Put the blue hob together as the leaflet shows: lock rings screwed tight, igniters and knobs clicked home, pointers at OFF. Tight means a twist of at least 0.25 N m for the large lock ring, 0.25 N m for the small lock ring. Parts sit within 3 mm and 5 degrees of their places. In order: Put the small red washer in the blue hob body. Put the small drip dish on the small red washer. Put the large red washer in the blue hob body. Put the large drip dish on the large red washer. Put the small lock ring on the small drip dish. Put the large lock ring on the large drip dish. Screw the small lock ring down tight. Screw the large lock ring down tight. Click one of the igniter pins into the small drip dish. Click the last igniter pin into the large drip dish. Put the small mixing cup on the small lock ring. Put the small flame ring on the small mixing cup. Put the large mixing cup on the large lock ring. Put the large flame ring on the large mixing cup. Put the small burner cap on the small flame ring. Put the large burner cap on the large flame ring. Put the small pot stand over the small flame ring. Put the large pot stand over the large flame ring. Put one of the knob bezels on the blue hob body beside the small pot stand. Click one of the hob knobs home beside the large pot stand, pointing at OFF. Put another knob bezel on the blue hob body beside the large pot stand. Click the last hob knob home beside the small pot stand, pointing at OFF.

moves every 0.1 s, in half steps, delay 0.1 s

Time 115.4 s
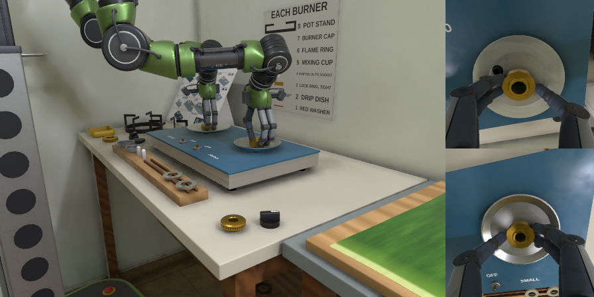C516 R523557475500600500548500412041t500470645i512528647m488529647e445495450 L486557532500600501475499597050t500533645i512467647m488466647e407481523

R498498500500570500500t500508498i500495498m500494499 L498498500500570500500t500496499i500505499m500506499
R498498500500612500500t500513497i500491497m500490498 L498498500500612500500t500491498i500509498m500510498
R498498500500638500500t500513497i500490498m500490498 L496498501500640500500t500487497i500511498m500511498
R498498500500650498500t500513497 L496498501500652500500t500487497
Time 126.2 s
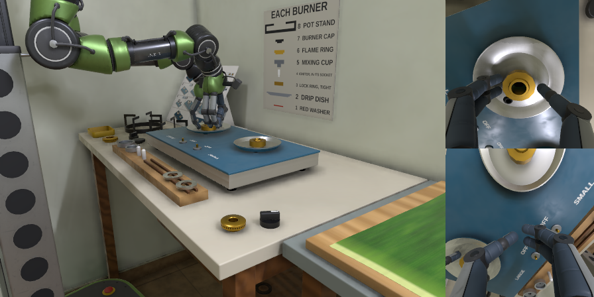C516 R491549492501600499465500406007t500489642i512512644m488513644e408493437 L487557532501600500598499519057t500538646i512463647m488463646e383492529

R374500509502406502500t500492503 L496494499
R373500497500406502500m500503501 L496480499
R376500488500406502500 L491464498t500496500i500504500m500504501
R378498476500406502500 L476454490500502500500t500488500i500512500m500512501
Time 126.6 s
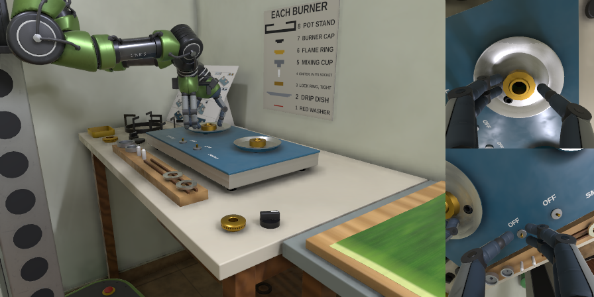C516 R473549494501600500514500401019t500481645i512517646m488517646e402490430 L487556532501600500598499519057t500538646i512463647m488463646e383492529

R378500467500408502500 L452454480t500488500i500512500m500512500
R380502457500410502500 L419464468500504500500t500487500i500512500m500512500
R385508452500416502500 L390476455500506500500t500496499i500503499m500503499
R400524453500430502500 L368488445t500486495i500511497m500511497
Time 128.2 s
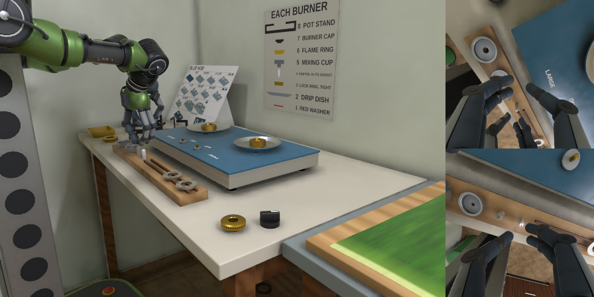C516 R439557483500600500584500446020t500481645i512517646m488518646e396482411 L438550512501600501600499505020t500519645i512482646m488482646e338494534

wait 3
L500500500
R500500502 L502502500
hold
hold
R500500500
hold
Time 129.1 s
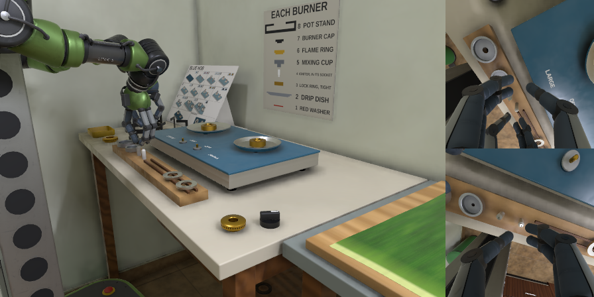C516 R439557483500600500584500446020t500481645i512517646m488518646e397482412 L439550512500600501600500505020t500519645i512482646m488482646e338495534

hold
R502518500
R502536500498500502500
R504546499
R502546500t500503500i500497500m500496500
R500534502500500500500t500504500i500496500m500495500
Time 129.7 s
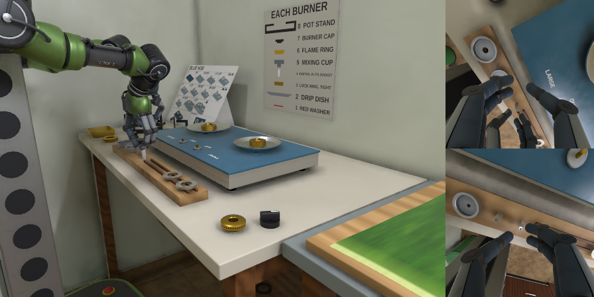C516 R439561483499600500584500446020t500481645i512517646m488518646e397483413 L439550512500600501600499505020t500519645i512482646m488482646e338495534

Rt500504500i500496500m500495500
Rt500504500i500496500m500495500
Rt500504500i500496500m500495500
Rt500504500i500496500m500495500
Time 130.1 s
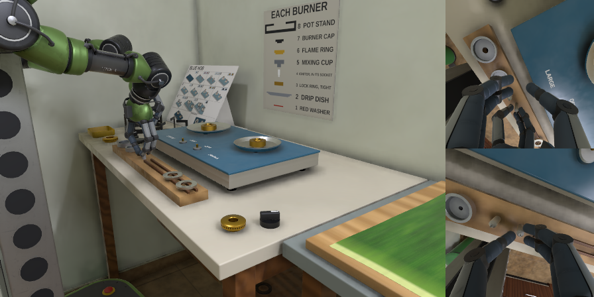C516 R439565483499600500584500446011t500485645i512513646m488512647e398484414 L439550512500600501600500505020t500519645i512482646m488482646e338495534

R500500500t500504500i500496500m500495500
Rt500499500i500501500m500495500
Rt500502499i500498499m500499499
Rt500505498i500495498m500498498
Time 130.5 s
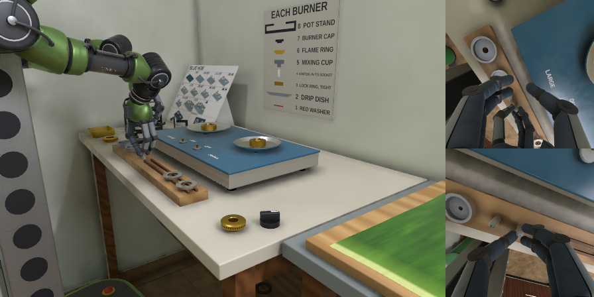C516 R439566483499600500584500446004t500488646i512512647m488507647e398484414 L439550512500600501600500505020t500519645i512482646m488482646e338495534

R500498500t500507497i500493497m500497498
R500478500
R500454500i500493497
R498418498i500492497
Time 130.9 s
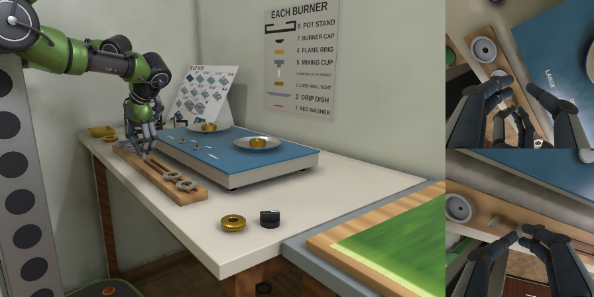C516 R439565483499600500584500446001t500490644i512512647m488504645e398484414 L439550512500600501600500505020t500519645i512482646m488482646e338495534

R498386498t500504499
R502356500
R507338503
R521336506500502500500
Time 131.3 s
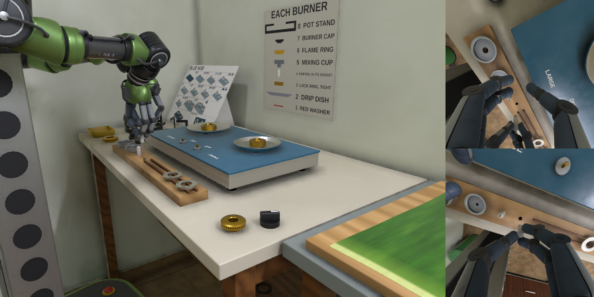C516 R439550483499600500584500446000t500490644i512512647m488503645e396482412 L439550512500600501600500505020t500519645i512482646m488482646e338495534

R541344513502504498500
R568366528507514495500
R591390544515524491500
R613412552519534490500
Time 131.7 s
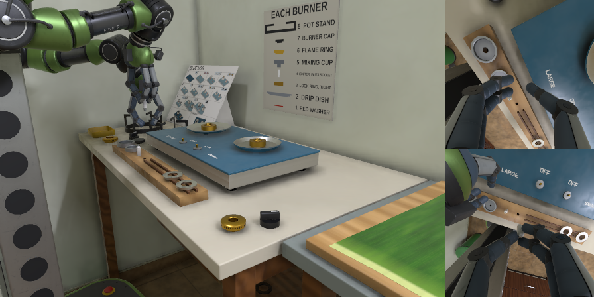C516 R445526485500600502583501444000t500490645i512512647m488503645e396484417 L439550512500600501600499505020t500519645i512482646m488482646e338495534

R629426552521542490500
R641440537517548493500
R648452520513552496500
R649468493508556499500
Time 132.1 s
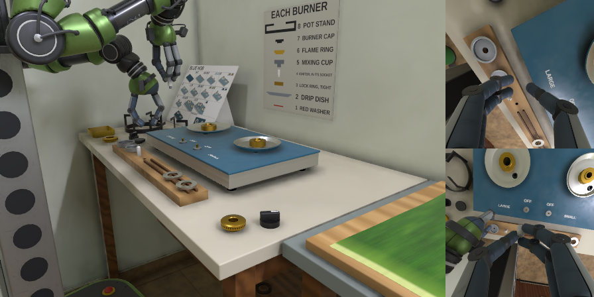C516 R463513493506599511570503429000t500490645i512512647m488503645e405491432 L439550512500600501600499505020t500519645i512482646m488482646e338495534

R649482471503560504500
R643500447497562507500
R636514430492562510500
R625534414488556512500
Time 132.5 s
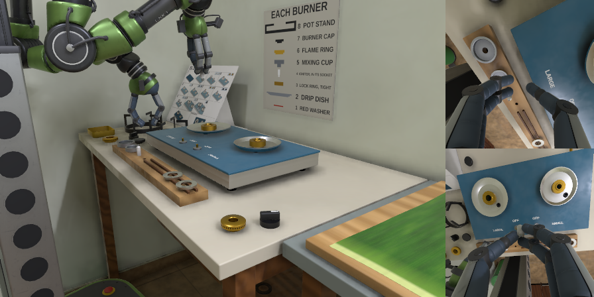C516 R489510490508599511542507409000t500490645i512512647m488503645e421496445 L439550512500600501600500505020t500519645i512482646m488482646e338495534

R615552404486550513500
R604578402486540513500
R595600405488530512500
R579624420493520507500
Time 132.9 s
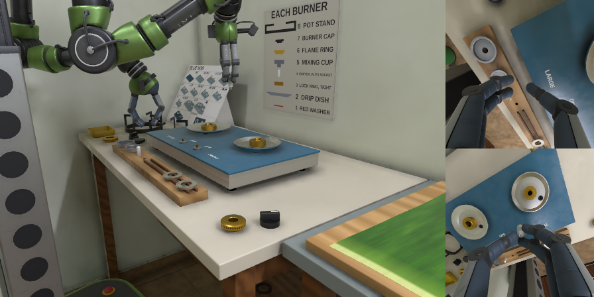C516 R506516477503600504518503402000t500490645i512512647m488503645e429496448 L439550512500600501600500505020t500519645i512482646m488482646e338495534

R565640435496512503500
R545642455498506500500
R526630473
R510602486
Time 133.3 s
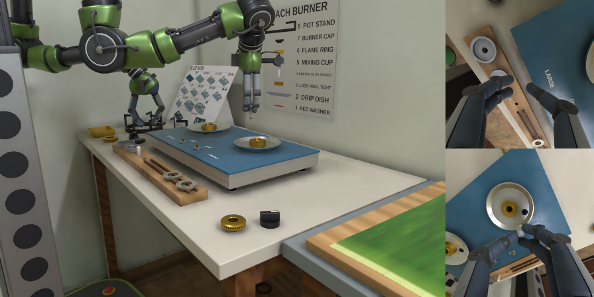C516 R518536466499600501509501400000t500490645i512512647m488503645e435496448 L439550512500600501600500505020t500519645i512482646m488482646e338495534

R503572493498500498500
R497540496
R498520498
hold
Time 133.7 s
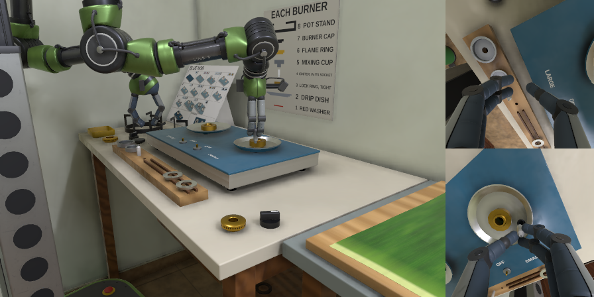C516 R519550464499600501509501400000t500490645i512512647m488503645e435496448 L439550512500600501600500505020t500519645i512482646m488482646e338495534

hold
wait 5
R496496499
hold
hold
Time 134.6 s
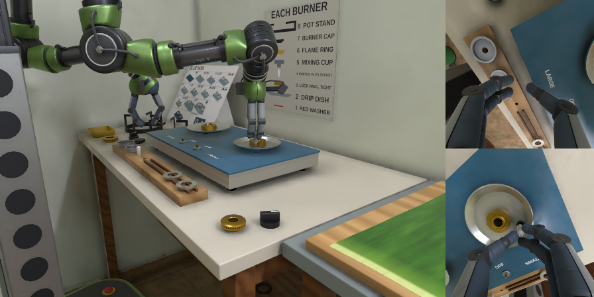C516 R519551464500600500509500400000t500490645i512512647m488503645e435496448 L439550512500600501600500505020t500519645i512482646m488482646e338495534

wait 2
R498500498
hold
R500504498
R500508498
R500512498
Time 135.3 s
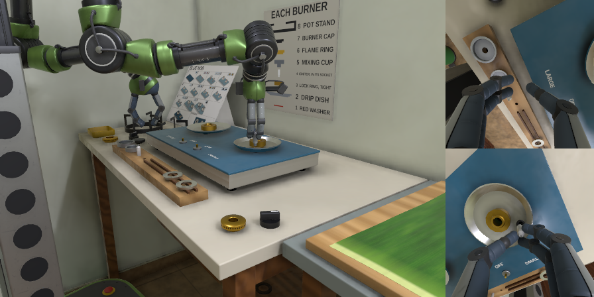C516 R519551464499600500509500400000t500490645i512512647m488503645e434496448 L439550512500600501600500505020t500519645i512482646m488482646e338495534

R498514498
hold
R498506498
hold
